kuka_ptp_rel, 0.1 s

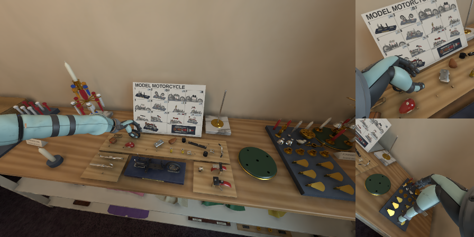R joints -18 90 57 114 123 -101 52, 377 -456 1149, 0 0 -100, 100 0 0, 81, tips 13 -10 103, 18 89 104, 3 90 105. L joints 82 76 -101 94 103 -13 41, 564 269 885, -2 -48 -88, -100 3 1, 26, tips 12 -20 105, 20 -58 105, 5 -59 106. Torso joints 244. Base. Head 6 34. Camera 147 9 1377, 74 9 -66, 11 -99 -1

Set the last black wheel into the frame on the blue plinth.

R: PTP_REL {A1 0.02, A2 0.02, A3 -0.07, A4 -0.06, A5 -0.02, A6 0.06, A7 -0.07}
L: PTP_REL {A1 -7.31, A2 -1.75, A3 10.32, A4 -6.75, A5 11.03, A6 -6.62, A7 -10.84}
L: GRIP(26.2)
